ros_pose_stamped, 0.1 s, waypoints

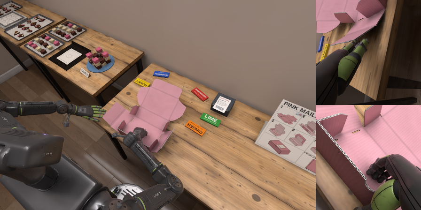R 411 51 818, -6 3 -100, 94 35 -5, 68, tips 15 2 124, 20 85 124, 3 84 123, -13 82 121, -28 84 109. L 364 403 842, 14 17 -98, -67 74 4, 31, tips 56 -104 74, 32 -147 93, 5 -154 101, -17 -145 97, -40 -123 85. Base. Camera 97 -395 1842, 47 38 -80, 55 -83 -8
right_pose: {position: {x: 0.4114, y: 0.0514, z: 0.8178}, orientation: {x: -0.572, y: -0.819, z: 0.005, w: 0.036}}
right_gripper: {position: 0.0675}
right_thumb: {thumb_x: 0.0153, thumb_y: 0.0020, thumb_z: 0.1245}
right_index: {index_x: 0.0202, index_y: 0.0855, index_z: 0.1244}
right_middle: {middle_x: 0.0033, middle_y: 0.0836, middle_z: 0.1232}
right_ring: {ring_x: -0.0126, ring_y: 0.0823, ring_z: 0.1214}
right_little: {little_x: -0.0277, little_y: 0.0842, little_z: 0.1091}
left_pose: {position: {x: 0.3636, y: 0.4025, z: 0.8423}, orientation: {x: -0.353, y: 0.929, z: 0.056, w: 0.097}}
left_gripper: {position: 0.0312}
left_thumb: {thumb_x: 0.0557, thumb_y: -0.1042, thumb_z: 0.0740}
left_index: {index_x: 0.0317, index_y: -0.1469, index_z: 0.0925}
left_middle: {middle_x: 0.0049, middle_y: -0.1538, middle_z: 0.1014}
left_ring: {ring_x: -0.0174, ring_y: -0.1450, ring_z: 0.0974}
left_little: {little_x: -0.0404, little_y: -0.1227, little_z: 0.0846}
base: {forward: 0.0000, left: 0.0000, turn_left: 0.000}

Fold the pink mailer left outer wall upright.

right_pose: {position: {x: 0.4058, y: 0.0475, z: 0.7984}, orientation: {x: -0.574, y: -0.817, z: 0.034, w: 0.050}}
right_gripper: {position: 0.0687}
right_thumb: {thumb_x: 0.0152, thumb_y: 0.0034, thumb_z: 0.1247}
right_index: {index_x: 0.0214, index_y: 0.0881, index_z: 0.1252}
right_middle: {middle_x: 0.0038, middle_y: 0.0843, middle_z: 0.1248}
right_ring: {ring_x: -0.0126, ring_y: 0.0821, ring_z: 0.1214}
right_little: {little_x: -0.0276, little_y: 0.0840, little_z: 0.1091}
left_pose: {position: {x: 0.3642, y: 0.4014, z: 0.8434}, orientation: {x: -0.352, y: 0.929, z: 0.061, w: 0.096}}
left_gripper: {position: 0.0315}
left_thumb: {thumb_x: 0.0557, thumb_y: -0.1044, thumb_z: 0.0741}
left_index: {index_x: 0.0299, index_y: -0.1472, index_z: 0.0907}
left_middle: {middle_x: 0.0043, middle_y: -0.1531, middle_z: 0.1020}
left_ring: {ring_x: -0.0172, ring_y: -0.1450, ring_z: 0.0974}
left_little: {little_x: -0.0399, little_y: -0.1233, little_z: 0.0849}
base: {forward: 0.0000, left: 0.0002, turn_left: 0.001}
